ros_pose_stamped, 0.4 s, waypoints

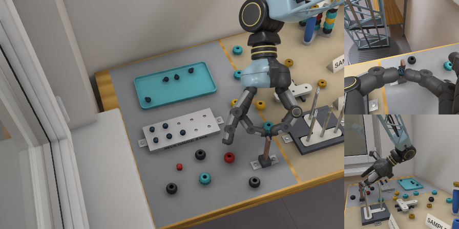R 502 190 876, -79 16 -59, 20 98 0, 7, tips 0 -17 158, 30 94 176, 0 14 161, -30 94 176. Base. Camera -47 462 1715, 62 -6 -78, -19 -98 -8
pose: {position: {x: 0.5015, y: 0.1900, z: 0.8762}, orientation: {x: -0.089, y: -0.887, z: -0.045, w: 0.451}}
gripper: {position: 0.0072}
thumb: {thumb_x: 0.0000, thumb_y: -0.0168, thumb_z: 0.1581}
index: {index_x: 0.0303, index_y: 0.0943, index_z: 0.1764}
middle: {middle_x: 0.0000, middle_y: 0.0138, middle_z: 0.1610}
ring: {ring_x: -0.0303, ring_y: 0.0945, ring_z: 0.1761}
base: {forward: 0.0000, left: 0.0000, turn_left: 0.000}

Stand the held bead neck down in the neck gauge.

pose: {position: {x: 0.5010, y: 0.1911, z: 0.8506}, orientation: {x: -0.082, y: -0.887, z: -0.042, w: 0.452}}
gripper: {position: 0.0000}
thumb: {thumb_x: 0.0000, thumb_y: -0.0062, thumb_z: 0.1515}
index: {index_x: 0.0303, index_y: 0.0944, index_z: 0.1763}
middle: {middle_x: 0.0000, middle_y: -0.0022, middle_z: 0.1512}
ring: {ring_x: -0.0303, ring_y: 0.0943, ring_z: 0.1761}
base: {forward: -0.0002, left: 0.0000, turn_left: 0.000}
